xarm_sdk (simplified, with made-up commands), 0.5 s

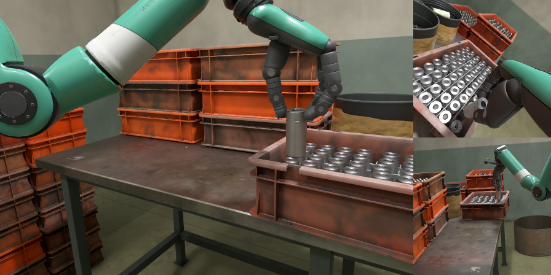R 701 -43 211, 0 0 -100, 83 -56 0, 26, tips 22 31 154, 30 78 154, 6 78 154. Camera 447 -495 289, 20 95 -24, 98 -22 -4
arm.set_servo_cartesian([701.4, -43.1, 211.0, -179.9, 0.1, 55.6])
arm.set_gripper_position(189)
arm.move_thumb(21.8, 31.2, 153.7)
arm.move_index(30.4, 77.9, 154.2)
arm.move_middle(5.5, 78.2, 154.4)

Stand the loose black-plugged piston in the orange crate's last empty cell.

arm.set_servo_cartesian([701.0, -43.4, 129.8, -179.9, 0.1, 55.6])
arm.set_gripper_position(84)
arm.move_thumb(22.5, 38.9, 152.4)
arm.move_index(29.9, 73.8, 153.7)
arm.move_middle(5.9, 76.1, 154.3)
